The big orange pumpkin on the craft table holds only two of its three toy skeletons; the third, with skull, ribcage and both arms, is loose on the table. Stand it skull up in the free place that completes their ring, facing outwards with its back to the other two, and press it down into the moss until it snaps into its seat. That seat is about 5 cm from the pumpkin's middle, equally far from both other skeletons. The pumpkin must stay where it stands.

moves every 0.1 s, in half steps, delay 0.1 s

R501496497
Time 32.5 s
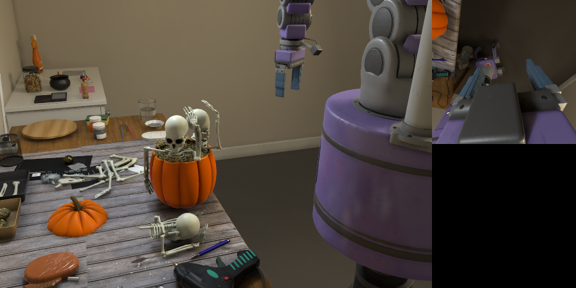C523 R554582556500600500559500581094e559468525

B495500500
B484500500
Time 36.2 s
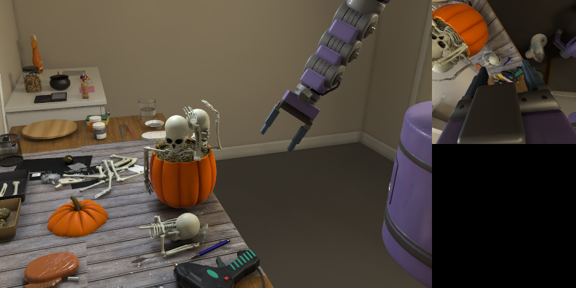C523 R534603500443581486581553474076e598500507

R446518457477526516500
R446518457476524514500
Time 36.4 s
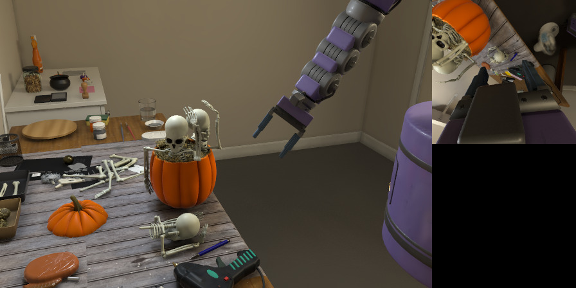C523 R530605496438577485576554464076e600507506

R445518456476524514500e484558484
R445520453474522515500e477560483
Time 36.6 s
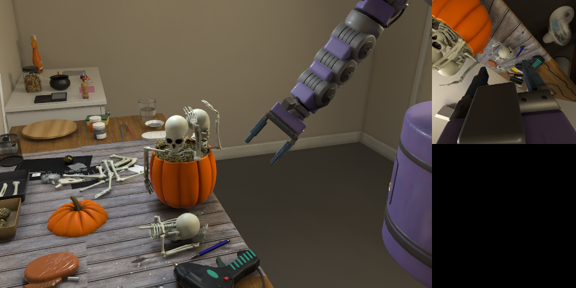C523 R524607492433573483570553453076e598513504

R446522455474522515500e471558482
R445522456474520515500e456554484
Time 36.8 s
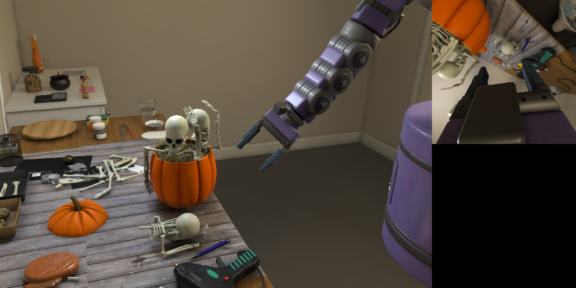C523 R518610487428567482563552442076e595519502

R446524457471520514500e441548490
R448528461471520514500e431550491
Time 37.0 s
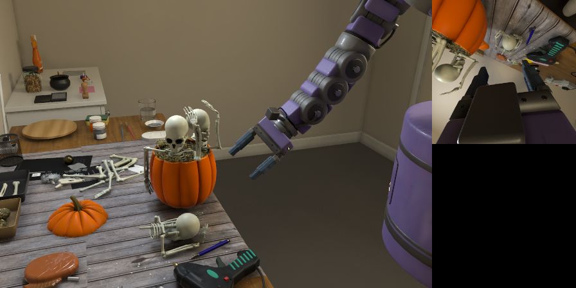C523 R512613483423561481555548432076e589524501

R447530464471518514500e422554489
R448536465471516517500e414560487
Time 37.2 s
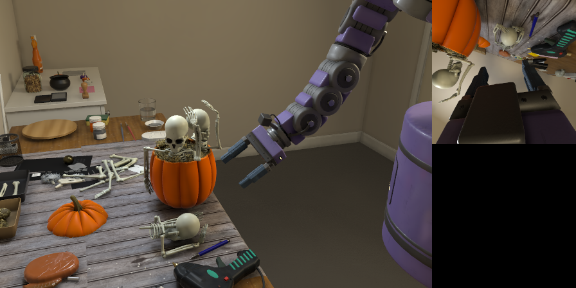C523 R505617478418554480547541421076e581530500

R448538465471516517500e414568478
R449546472470516515500
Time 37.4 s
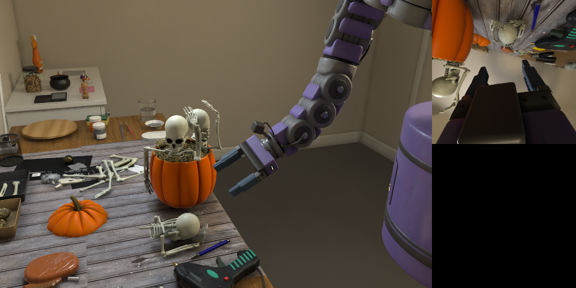C523 R500620476415548479541536416076e572537498

R454550476470514515500
R461546481474512515500
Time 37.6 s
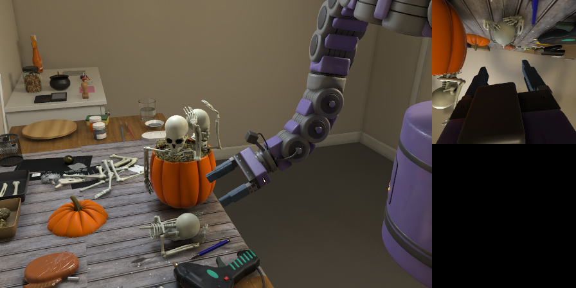C523 R493627472411540478534525409076e563545494

R470536487482508513500
R483518491489504509500
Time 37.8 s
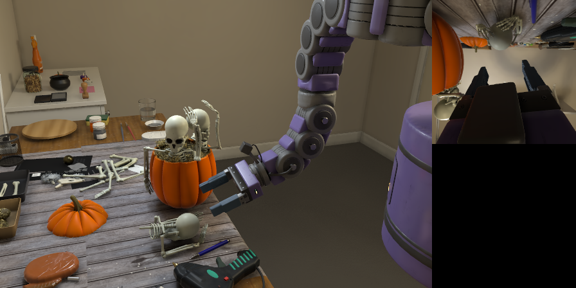C523 R490632471409534478530520407076e558553491

R495504496
hold
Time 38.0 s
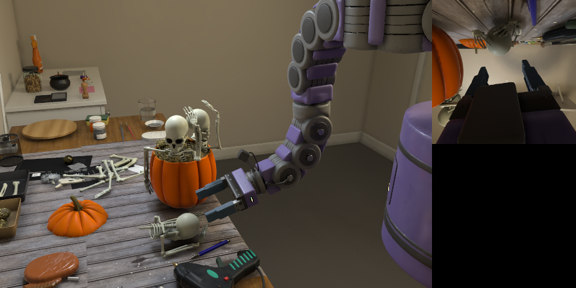C523 R489633470408532477529518406076e556555490

hold
hold
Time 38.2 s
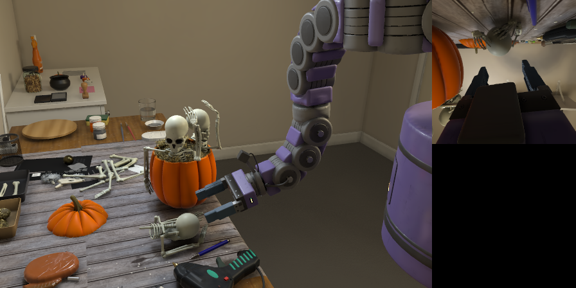C523 R489632470408532478529518406076e556555490

hold
R502494499
R503492498
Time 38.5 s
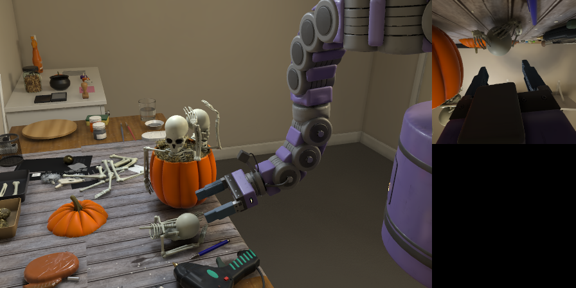C523 R489632470408532478529518406076e556555490

hold
hold
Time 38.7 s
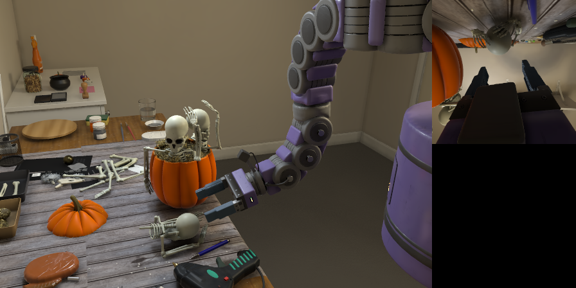C523 R489632470408532478529518406076e557554490

hold
R490508499499500503500
R478518501
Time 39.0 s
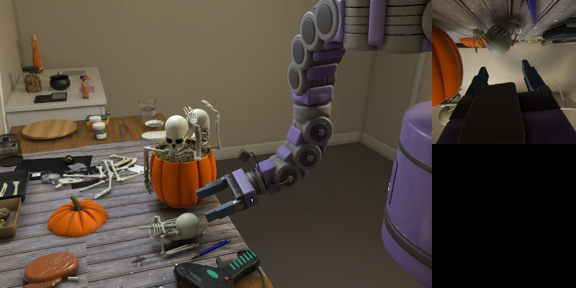C523 R489632470408532478529518406076e556555490

R470528501500498504500
R468532497499498505500
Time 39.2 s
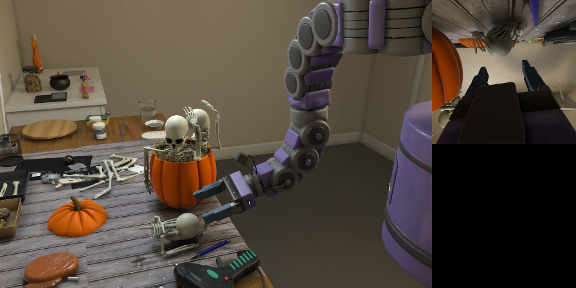C523 R485635471407530477530519406076e552559487

R470536496
R468534497
